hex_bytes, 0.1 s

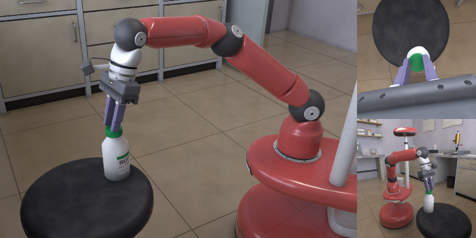R -157 450 782, -23 96 -17, -61 0 80, 28. Camera 1167, 1 48 87, 100 -2 0

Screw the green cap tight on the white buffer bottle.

8028098087C580A8E3BFA
